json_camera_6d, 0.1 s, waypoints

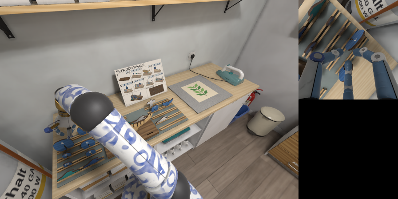R -437 185 656, -30 81 51, -64 -57 52, 26, tips 0 -21 146, 18 11 146, -19 11 146. Base. Camera 731, 0 -74 -68
{"arm": {"position": [-0.437, 0.185, 0.656], "rotation": [-0.711, 0.167, -0.683, -0.635, -0.568, 0.523], "gripper": 0.026, "thumb": [0.000, -0.021, 0.146], "index": [0.018, 0.011, 0.146], "middle": [-0.019, 0.011, 0.146]}, "base": [0.000, 0.000, 0.000]}

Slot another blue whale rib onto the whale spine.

{"arm": {"position": [-0.462, 0.196, 0.667], "rotation": [-0.774, 0.018, -0.634, -0.520, -0.590, 0.618], "gripper": 0.026, "thumb": [0.000, -0.021, 0.146], "index": [0.018, 0.011, 0.146], "middle": [-0.019, 0.011, 0.146]}, "base": [0.000, 0.000, -0.001]}
